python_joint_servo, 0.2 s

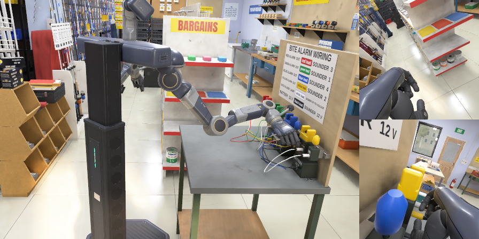R joints 48 49 -30 53 -40 -95 110, 430 -677 120, 3 -52 -85, -69 -63 36, 9, tips 17 30 106, 18 64 108, 6 44 74, -10 41 63, -22 40 57. L joints 73 33 -57 126 18 -103 50, 426 339 183, 18 -18 -97, -71 -71 0, 8, tips 17 -30 106, 18 -64 108, 6 -44 74, -10 -40 66, -21 -39 59. Torso joints 627. Base. Camera -849 -1063 661, 72 61 -33, 66 -75 5
right.servo_j([0.836, 0.851, -0.526, 0.926, -0.704, -1.661, 1.920])
right.gripper.move(0.009)
right.move_thumb(0.017, 0.030, 0.106)
right.move_index(0.018, 0.064, 0.108)
right.move_middle(0.006, 0.044, 0.074)
right.move_ring(-0.010, 0.041, 0.063)
right.move_little(-0.022, 0.040, 0.057)
left.servo_j([1.281, 0.577, -0.997, 2.196, 0.318, -1.793, 0.870])
left.gripper.move(0.008)
left.move_thumb(0.017, -0.030, 0.106)
left.move_index(0.018, -0.064, 0.108)
left.move_middle(0.006, -0.044, 0.074)
left.move_ring(-0.010, -0.040, 0.066)
left.move_little(-0.021, -0.039, 0.059)
torso.move(0.627)
base.move(0.000, 0.000, 0.000)

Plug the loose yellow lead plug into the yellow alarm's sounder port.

right.servo_j([0.839, 0.847, -0.526, 0.944, -0.706, -1.671, 1.910])
right.gripper.move(0.008)
right.move_middle(0.007, 0.043, 0.074)
right.move_ring(-0.010, 0.041, 0.065)
right.move_little(-0.022, 0.040, 0.059)
left.move_thumb(0.017, -0.031, 0.106)
left.move_index(0.017, -0.064, 0.107)
left.move_middle(0.006, -0.044, 0.073)
base.move(0.000, 0.000, 0.001)
